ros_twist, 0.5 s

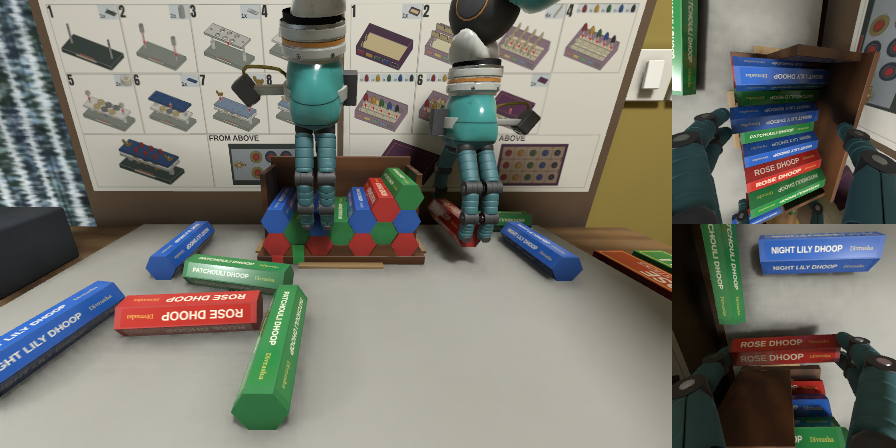R 585 -163 65, 1 0 -100, -100 -2 -1, 110, tips 0 -63 146, 12 63 147, -12 63 147. L 574 21 108, 39 0 -92, 92 -1 39, 119, tips 0 69 146, 12 -67 147, -12 -67 147. Base. Head 0 21. Camera 194 0 193, 94 0 -35, 0 -100 0

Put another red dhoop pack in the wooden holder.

right_twist: {linear: {x: -0.007, y: 0.042, z: 0.138}, angular: {x: 0.00, y: 0.00, z: -0.02}}
right_gripper: {position: 0.095}
right_thumb: {thumb_x: 0.000, thumb_y: 0.000, thumb_z: 0.000}
right_index: {index_x: 0.000, index_y: 0.000, index_z: 0.000}
right_middle: {middle_x: 0.000, middle_y: 0.000, middle_z: 0.000}
left_twist: {linear: {x: -0.002, y: 0.003, z: 0.025}, angular: {x: -0.01, y: -0.19, z: -0.02}}
left_gripper: {position: 0.119}
left_thumb: {thumb_x: 0.000, thumb_y: 0.000, thumb_z: 0.000}
left_index: {index_x: 0.000, index_y: -0.003, index_z: 0.000}
left_middle: {middle_x: 0.000, middle_y: 0.000, middle_z: 0.000}
cmd_vel: {linear: {x: 0.000, y: 0.000}, angular: {z: 0.000}}
head: {pan: 0.00, tilt: 0.00}
